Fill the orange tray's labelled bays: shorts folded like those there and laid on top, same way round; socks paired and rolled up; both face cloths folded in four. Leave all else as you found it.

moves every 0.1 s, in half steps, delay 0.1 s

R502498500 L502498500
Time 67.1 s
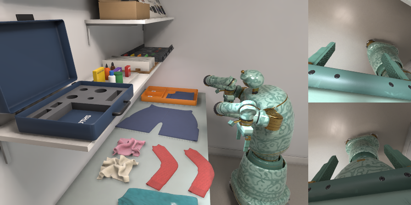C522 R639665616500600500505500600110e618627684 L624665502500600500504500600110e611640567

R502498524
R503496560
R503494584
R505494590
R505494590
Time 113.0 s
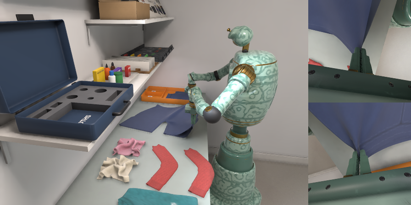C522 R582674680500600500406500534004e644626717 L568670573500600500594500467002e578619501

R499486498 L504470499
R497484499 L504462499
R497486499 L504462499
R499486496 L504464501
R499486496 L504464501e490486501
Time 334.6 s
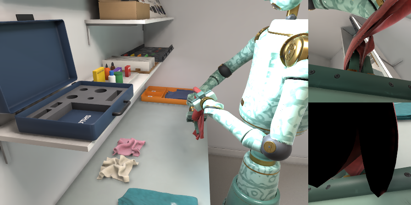C522 R565653511506560420400500492005e615581584 L559595519485501599418556487004e604601402

R501490502498500501500 L502498499512500433500
R500488500 L502498499512500435500
R502490499497500499500 L500500500511498435500
R503490501497500499500 L500500500510500433500
R503490501 L502500499512500433500
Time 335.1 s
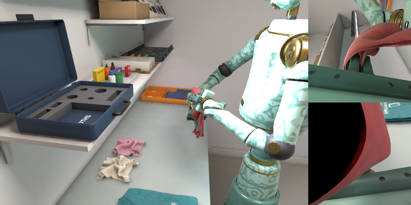C522 R566650511506558419400500493005e616580586 L559595519485501599472596495004e610603406

R501490502498498501500 L500498500512500433500e526508522
R500490500497498499500 L500498500512500435500
R502490499497500499500 L500500500512500433500
R502490499 L500500500512500433500
R501490502498498501500 L502498499510500438500
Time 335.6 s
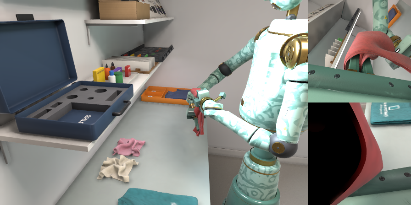C522 R566647511506557418400500493005e617579587 L558595519485500599534594505004e616605411

L502498499506500461500
hold
L500500500
hold
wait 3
R502494499497500499500 L500500500505500470500
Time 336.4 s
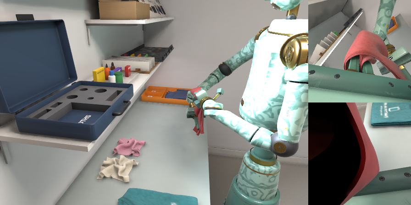C522 R566646511506556418400500492005e617579587 L559595519485501599549587507004e617605412

R502488499496500500500 L500500500509500442500
R503488501496500500500 L502498499511498431500
R503488501496500500500 L502498499511498431500
R501488502495500498500 L502498499513500430500
R501488502495500498500 L500500500513500430500
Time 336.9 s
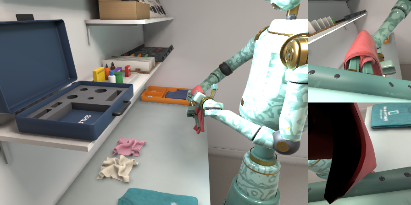C522 R566643512506553415400500493005e618579588 L559595518484501599589543514004e622606417

R500488500496500500500e498494505 L500498500511500431500e521500530
R502486499494500500500 L500498500511500431500
R503486501 L500500500511500431500
R503488501496498500500 L500500500511500431500
R500488500496498500500 L500498500511500431500e510498515
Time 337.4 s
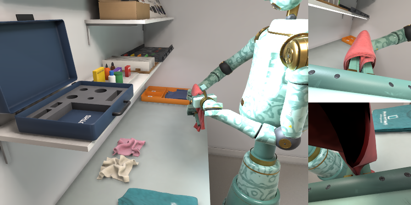C522 R566640512506549413400500493005e618578590 L559595519485501599597479515004e627606425

R500488500493500499500 L502498499514500432500e505500507
R500488500 L502498499513500430500e499500498
R503488501496500500500 L500500500511500431500e499500498
R501486502496500500500 L500498500511500431500e501500502
R501490502496500500500 L499498498511500435500e500500500
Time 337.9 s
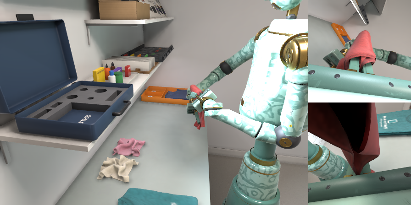C522 R566637512506545411400500493005e619577591 L559595519485501599564424511004e628606426

R502494499496498500500 L499498498508500460500
R502498499 L502500499503500486500
L502500499
hold
hold
hold
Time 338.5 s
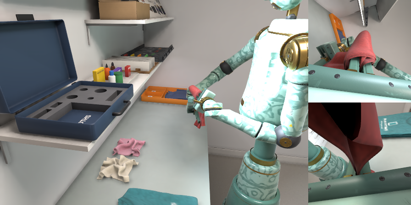C522 R566636512507544410400500492005e619578590 L559595519485501599550414508004e628605426

R501484493496500500500
R504470488488500498500
R506464487487500499500
R506466487487500499500
R503476492491500499500
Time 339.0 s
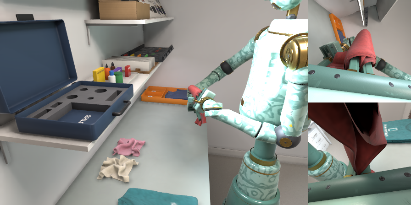C522 R567629509507536407400500493005e621578591 L559595519485501599550414508004e628605426

hold
hold
hold
hold
L501496502e490502487
L500490506501500502500e470502469
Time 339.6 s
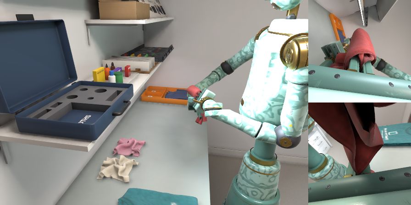C522 R567628509507534406400500493005e621578591 L559595519485501599550414508004e628605426

L500486511501502504500e448500446
L501490508501502504500e429496430
L502500499500502500500e422488419
L501508491500500496500e431482424
L500512489500498496500e450480445
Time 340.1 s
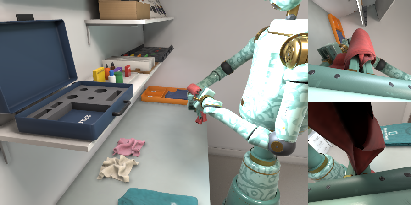C522 R567628509507535406400500493005e621578591 L559594520486501599552415508004e614605411

L499508492e473488470
L500502496499500498500
hold
hold
hold
